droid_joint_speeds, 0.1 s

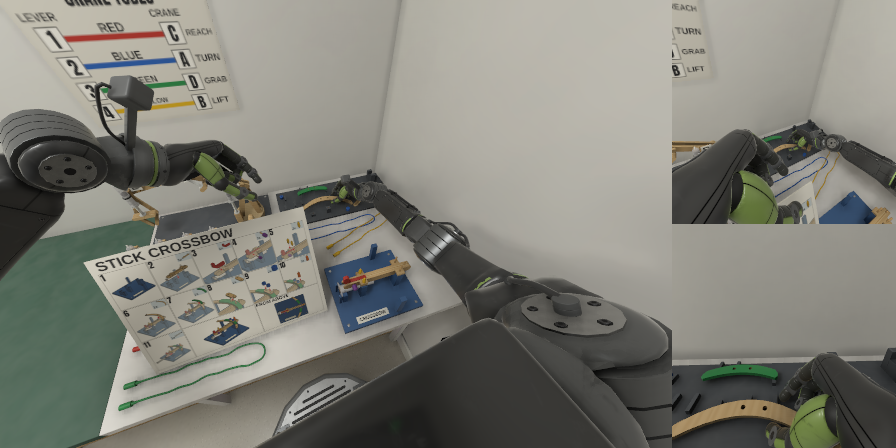R joints 45 27 -33 43 68 -24 17, 708 -296 26, 35 53 -77, 90 -41 13, 16, tips 16 25 124, 15 69 126, 6 44 74, -10 40 66, -21 39 59. L joints 77 35 -57 112 78 -65 68, 450 -25 364, -23 -62 -75, -94 34 1, 19, tips 15 -23 124, 15 -71 126, 6 -43 74, -10 -40 66, -21 -39 60. Torso joints 460. Base. Head -24 49. Camera 95 -33 626, 60 -27 -75, -41 -91 0

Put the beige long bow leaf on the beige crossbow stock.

[0.00, -0.01, 0.00, -0.01, -0.01, 0.01, 0.00, 0.88, 0.006, 0.044, -0.001, 0.012, -0.057, 0.000, 0.000, 0.000, 0.000, 0.000, 0.000, 0.000, 0.000, 0.000, 0.000, 0.00, 0.00, 0.00, 0.00, 0.00, 0.00, 0.00, 0.80, 0.000, 0.000, 0.000, 0.000, 0.000, 0.000, 0.000, 0.000, 0.000, 0.000, 0.000, 0.000, 0.000, 0.000, 0.000, 0.000, 0.000, 0.000, 0.00, 0.00, 0.00]
